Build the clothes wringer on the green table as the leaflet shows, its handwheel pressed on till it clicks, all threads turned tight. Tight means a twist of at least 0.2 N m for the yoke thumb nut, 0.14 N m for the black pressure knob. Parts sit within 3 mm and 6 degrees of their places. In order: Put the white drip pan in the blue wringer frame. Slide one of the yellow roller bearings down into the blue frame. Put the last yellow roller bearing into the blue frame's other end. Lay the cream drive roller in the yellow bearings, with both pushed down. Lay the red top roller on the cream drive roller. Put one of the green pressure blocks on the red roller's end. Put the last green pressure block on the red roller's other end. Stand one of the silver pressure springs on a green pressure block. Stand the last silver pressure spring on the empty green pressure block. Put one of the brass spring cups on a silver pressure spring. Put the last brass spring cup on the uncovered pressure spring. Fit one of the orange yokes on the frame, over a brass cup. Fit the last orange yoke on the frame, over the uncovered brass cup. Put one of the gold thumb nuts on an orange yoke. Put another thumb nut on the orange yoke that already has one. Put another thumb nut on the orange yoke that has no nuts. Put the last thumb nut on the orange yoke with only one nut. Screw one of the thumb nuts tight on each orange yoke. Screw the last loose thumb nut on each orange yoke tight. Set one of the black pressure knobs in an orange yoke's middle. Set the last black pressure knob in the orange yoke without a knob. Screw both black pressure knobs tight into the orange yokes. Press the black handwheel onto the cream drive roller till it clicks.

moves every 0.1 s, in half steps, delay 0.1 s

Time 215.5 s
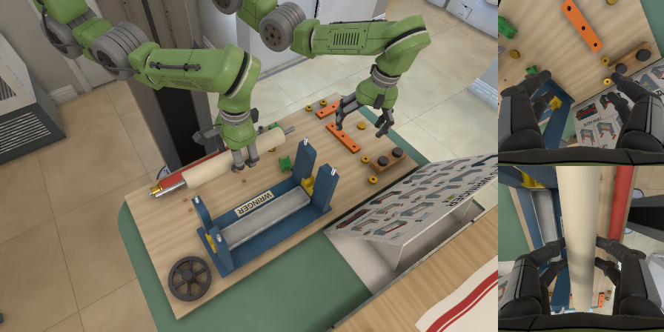C557 R491642350494600503448494585037t518473646i518527646m482527646r482473646e433596388 L572654389494600497598506482089t518552646i518447647m482448646r482553647e516613437

R562486427494500492500 L520462566504500489500
R549514427494500492500 L511476536504500494500
R536522441 L504490514
R517518464
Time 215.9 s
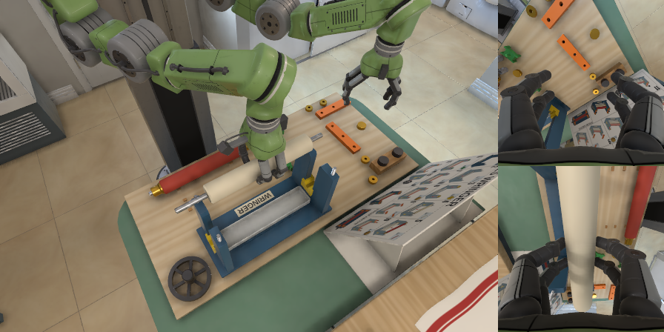C557 R504640336498600501447498585037t518473646i518527646m482527646r482473646e444595378 L576647400500600499598500482089t518552646i518447647m482448646r482553647e515611441

R504506485
hold
hold
R495494504 L495496504
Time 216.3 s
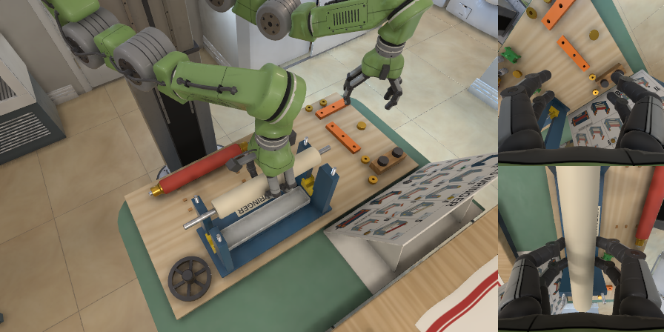C557 R506642333499600500448499585037t518473646i518527646m482527646r482473646e444595377 L576647400500600499598500482089t518552646i518447647m482448646r482553647e515611441

hold
R497502499
R497516499
R496536502
